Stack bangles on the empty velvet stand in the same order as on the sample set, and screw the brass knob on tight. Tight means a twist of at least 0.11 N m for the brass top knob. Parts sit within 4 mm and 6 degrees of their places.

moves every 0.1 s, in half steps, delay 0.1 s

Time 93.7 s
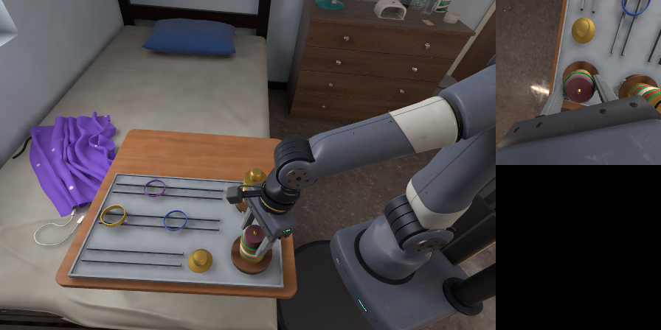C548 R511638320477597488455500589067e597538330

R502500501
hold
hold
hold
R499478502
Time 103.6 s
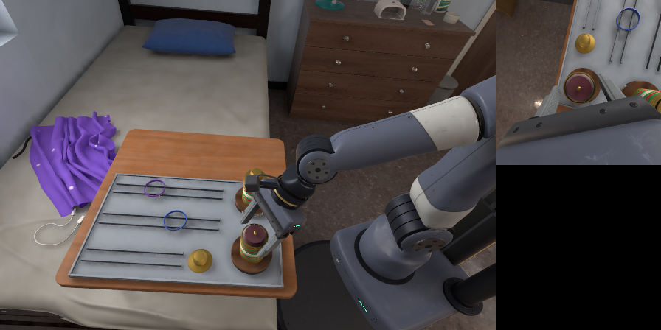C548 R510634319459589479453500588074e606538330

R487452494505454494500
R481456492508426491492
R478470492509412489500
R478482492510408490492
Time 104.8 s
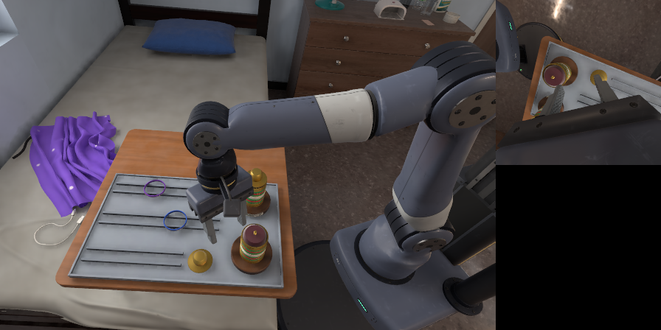C548 R495624317515598485430500429060e569545329

R469510501507408511500
R467514499506408512495
R467520499503408512500
R468524498502410514500
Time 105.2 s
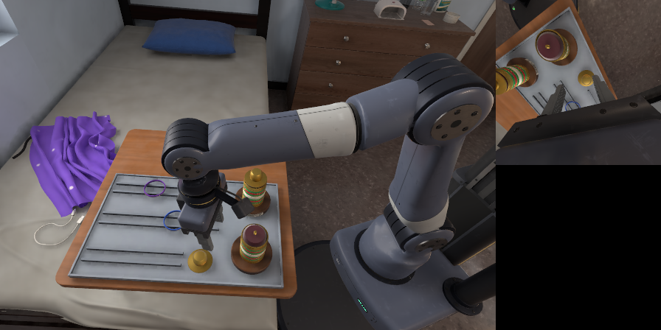C548 R488628316511599499492500400055e563548326

R467538497500408513500
R468552495498410512497
R474566497495430509507
R484572497495454506500
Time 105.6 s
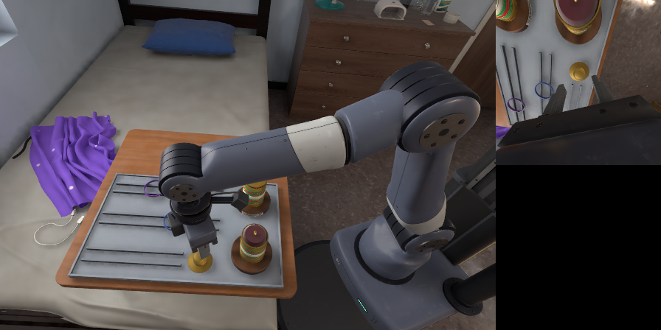C548 R482639315502600501552500414052e559550325

R493558499497478503500
R500540500500492503500
R502520501
hold
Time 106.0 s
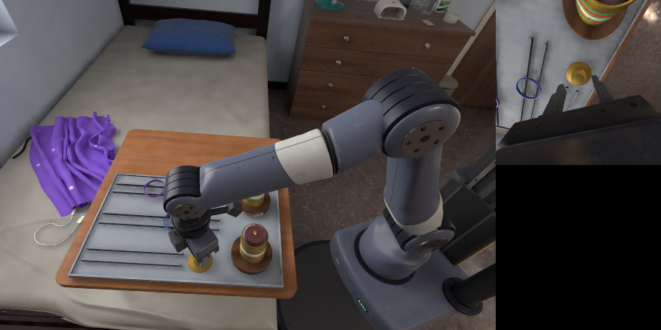C548 R481649315500600501560501420052e556552324

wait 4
R503498500
hold
R502498501
hold
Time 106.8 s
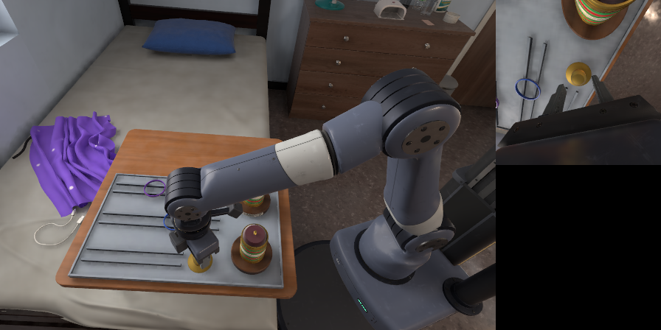C548 R481648315500600501560501420052e556552324

hold
R504516501498500499500
R506534502
R506538502
R502530501
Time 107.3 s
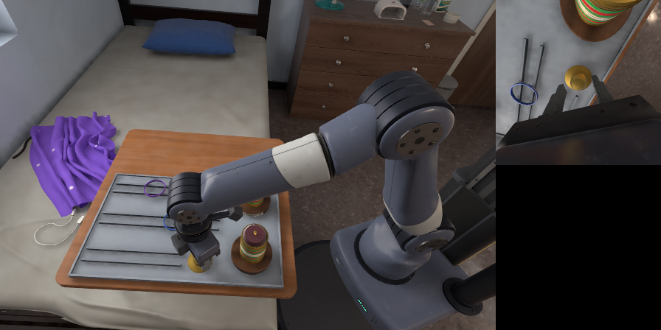C548 R481654315500600500560500420052e554553324

R502518501
hold
hold
R500498500500500500493
hold
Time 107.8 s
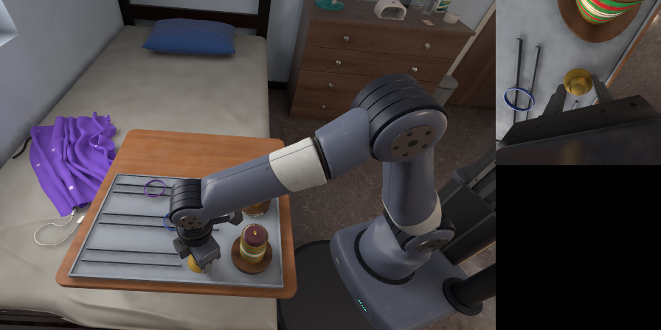C548 R481657316500600500560500420052e553554324

R502498501500500500493
R502498501499500502492
hold
R502498501500500500500
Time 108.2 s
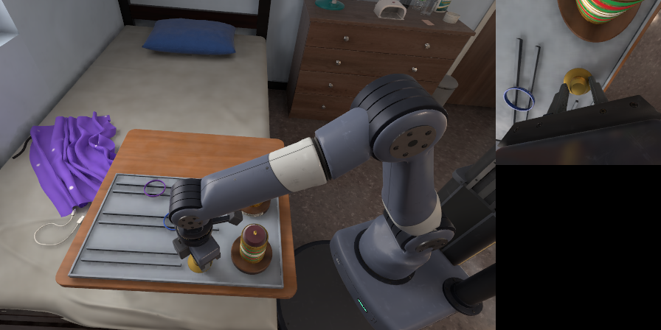C548 R481657316500600500560500420037e553554324

R502498501500500500493
hold
R501500498500500500493
hold
